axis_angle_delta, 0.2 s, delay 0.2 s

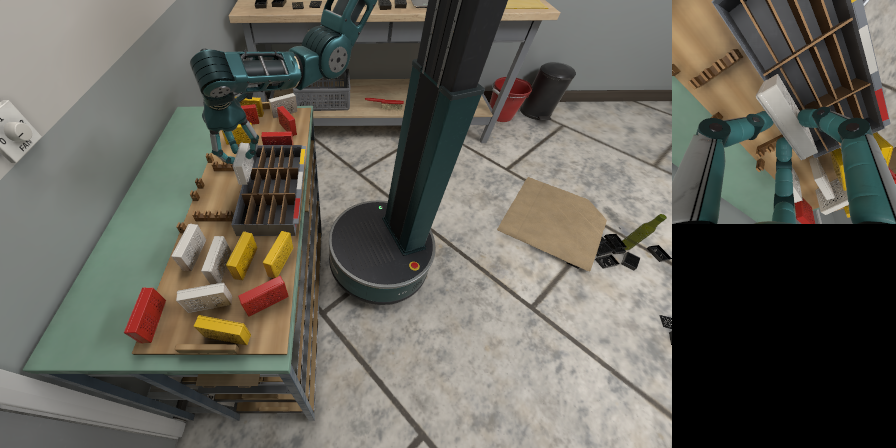R 533 99 1001, -3 1 -100, -18 98 2, 29, tips 0 -21 152, 22 13 153, -18 11 151. Base. Camera 495 778 1505, -19 -59 -78, -95 32 -1

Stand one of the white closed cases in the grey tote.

position: 0.0 0.1 -1.6; rotation: -0.76 0.49 0.42 1.2; gripper: 1.4; thumb: 0.0 0.2 -0.1; index: -0.6 -0.4 -0.2; middle: 0.3 -0.1 -0.1
base: 0.0 0.0 0.0
